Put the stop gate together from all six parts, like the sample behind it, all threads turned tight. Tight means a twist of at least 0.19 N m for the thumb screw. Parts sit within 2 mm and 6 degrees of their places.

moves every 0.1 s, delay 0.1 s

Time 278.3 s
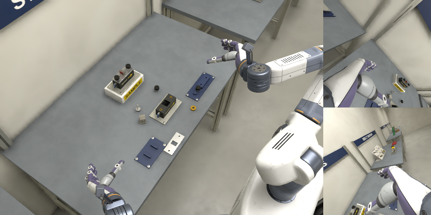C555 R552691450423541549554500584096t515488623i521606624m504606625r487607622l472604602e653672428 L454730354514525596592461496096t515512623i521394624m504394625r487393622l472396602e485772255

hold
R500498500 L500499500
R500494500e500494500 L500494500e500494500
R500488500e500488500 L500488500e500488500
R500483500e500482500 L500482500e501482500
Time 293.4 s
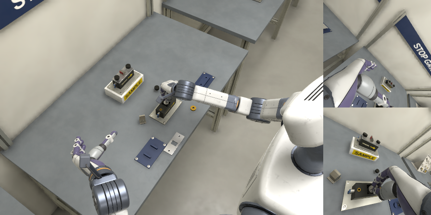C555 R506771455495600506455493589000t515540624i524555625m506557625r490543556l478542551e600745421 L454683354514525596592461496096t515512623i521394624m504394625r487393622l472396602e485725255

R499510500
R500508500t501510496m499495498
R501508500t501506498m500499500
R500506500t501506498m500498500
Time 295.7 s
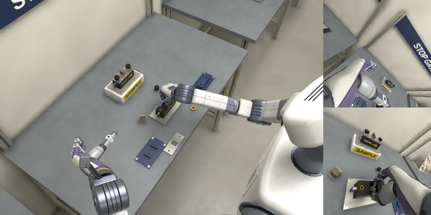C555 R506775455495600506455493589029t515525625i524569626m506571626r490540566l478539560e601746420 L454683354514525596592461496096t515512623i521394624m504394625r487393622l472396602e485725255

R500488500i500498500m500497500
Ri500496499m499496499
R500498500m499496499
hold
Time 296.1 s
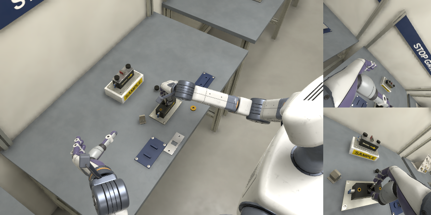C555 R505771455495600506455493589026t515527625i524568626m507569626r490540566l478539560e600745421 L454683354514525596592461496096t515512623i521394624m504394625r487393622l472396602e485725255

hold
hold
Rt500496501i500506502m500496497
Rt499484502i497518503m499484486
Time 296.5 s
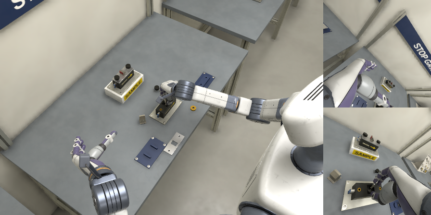C555 R505771455495600506455493589024t515527625i524567625m506566625r490540566l478539560e600745421 L454683354514525596592461496096t515512623i521394624m504394625r487393622l472396602e485725255

Rt500471501i496528501m499477467
Rt501468498i493530497m500484462
Rt500476496i494521496m501494470
Rt500487497m501499485
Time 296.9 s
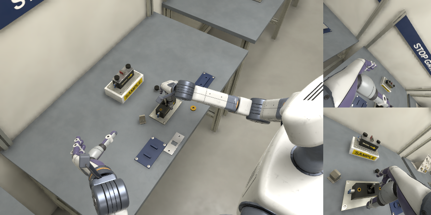C555 R506771455496600506455493589060t515496625i518600626m505544588r490540566l478539560e600745421 L454683354514525596592461496096t515512623i521394624m504394625r487393622l472396602e485725255

Rm501498493
Rm500500495
R501500500t500505501i499495501m500501496
R506501501500498500500t500514501i499488501
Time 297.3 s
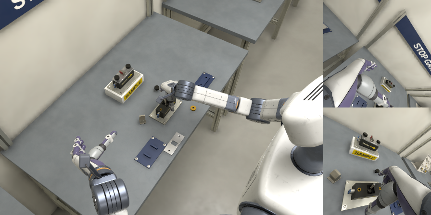C555 R506771455496600506455493589070t515488623i516604624m506543576r490540566l478539560e600745421 L454683354514525596592461496096t515512623i521394624m504394625r487393622l472396602e485725255

R513502501500495500500t500516500i499488501e518497507
R522502502499492500500t500513496i500492499
R530503503499490499500t500511490i500492490
R534503504499489499500t500511484i500490485
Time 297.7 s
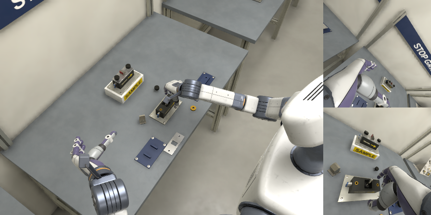C555 R512771456495600505448493585045t515506622i515589625m506544575r490540566l478539560e607744423 L454683354514525596592461496096t515512623i521394624m504394625r487393622l472396602e485725255

R535504503499488499500t501510487i501490484
R535505503498487498500t501508492i502491491
R534506503498486498500t500505498i500497501m500500499r500500499l501500499
R532509504499486498500t500503499i500498499m500500499r499500500l501500500
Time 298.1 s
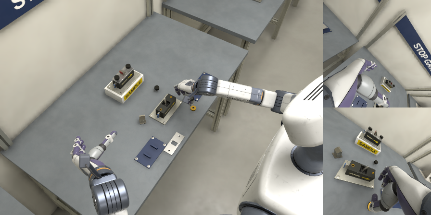C555 R527773457497600503433496574026t516518607i516575609m506544575r490540566l478539560e625740427 L454683354514525596592461496096t515512623i521394624m504394625r487393622l472396602e485725255

R529514503499486498500t500505498i501494496r500500499l500500499
R522521502498487499500t501512496i503486492m500500497r500500497l500501498
R514526502498489499500t500499500i500500499m500500501r501500500l500500501
R506524501499492499500i499505502r500500501l500500501
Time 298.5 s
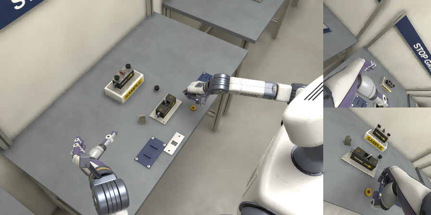C555 R538780458499600501420499560013t517527605i518566604m506544572r490540564l479539558e639732430 L454683354514525596592461496096t515512623i521394624m504394625r487393622l472396602e485725255

R501517501500495499500m500500502
R500509500500497500500
R500503500500499500500
hold
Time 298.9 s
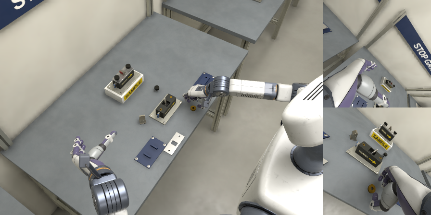C555 R539786458500600500416500554023t516520606i516573607m506544574r490540566l478539560e641731430 L454683354514525596592461496096t515512623i521394624m504394625r487393622l472396602e485725255

hold
hold
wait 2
R500504500
R500509500
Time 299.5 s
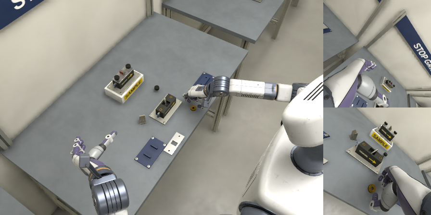C555 R539786458500600500416500555023t516520606i516573607m506544574r490540566l478539560e641731430 L454683354514525596592461496096t515512623i521394624m504394625r487393622l472396602e485725255

R500514500
R499516500
R499515500
R500512500
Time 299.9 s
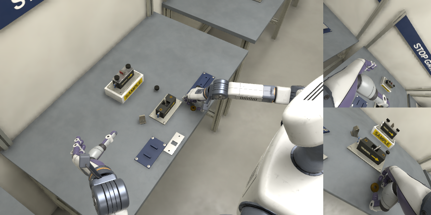C555 R538792458500600500416500554023t516520606i516573607m506544574r490540566l478539560e640733428 L454683354514525596592461496096t515512623i521394624m504394625r487393622l472396602e485725255

R501508500
R500505499
hold
hold
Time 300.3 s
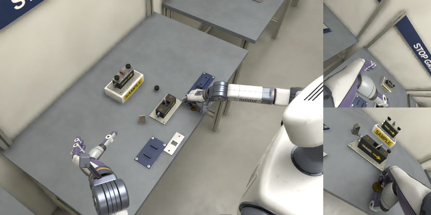C555 R538795458500600500416499555023t516520606i517573607m506544574r490540566l478539560e639734427 L454683354514525596592461496096t515512623i521394624m504394625r487393622l472396602e485725255

Rt501500500
hold
Ri500501501
Rt501505500i500496501
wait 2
Ri500496501
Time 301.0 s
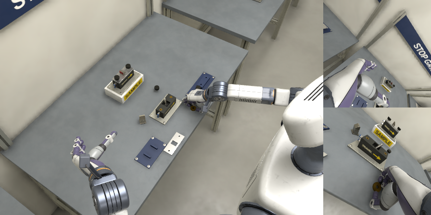C555 R538795458499600500416499554018t517524606i517570607m506544574r490540566l478539560e639734427 L454683354514525596592461496096t515512623i521394624m504394625r487393622l472396602e485725255

Rt500502501i500496501
Rt500497501i501496501
Ri501496500
R501504500i501495500
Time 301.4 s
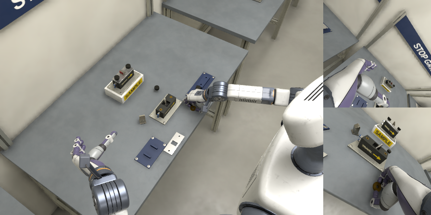C555 R538795458499600501416499554015t517525606i518566607m506544574r490540566l478539560e639734427 L454683354514525596592461496096t515512623i521394624m504394625r487393622l472396602e485725255

hold
Rt500499500i499500500
Rt500503500i500499500m500500499r500500499l501500499
Rt500505499i500498499m500500497r500500497l501500497
R502502499
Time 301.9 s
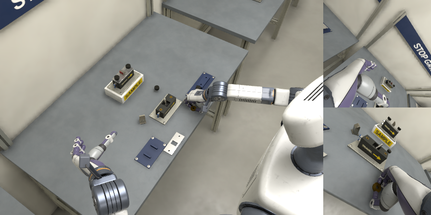C555 R538795458500600500416499554014t517524606i518563607m506544574r490540565l479539559e639734427 L454683354514525596592461496096t515512623i521394624m504394625r487393622l472396602e485725255

R501500500i500496499m500500497r500500497l501500497
R501495500m500500497r500500497l501500497
R500488500
R497478500i501494498m500500497r500500497l500500498
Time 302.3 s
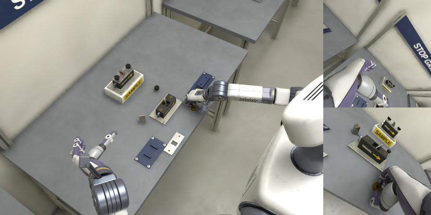C555 R538793458500600500416500555012t517527606i518564608m506544570r490540561l479539555e640734428 L454683354514525596592461496096t515512623i521394624m504394625r487393622l472396602e485725255

R491468500
R480466499i501495498m500500497r500501498l500501498
R467471499
R457479498m500500497r500501499
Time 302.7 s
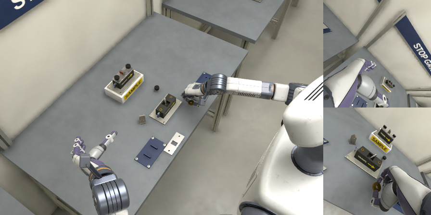C555 R533781458500600500416500555012t517526606i518564608m506544566r490540559l479540553e637732431 L454683354514525596592461496096t515512623i521394624m504394625r487393622l472396602e485725255

R452484499
R452490498m500501498r499501499l500501499
R455496498
R466502498
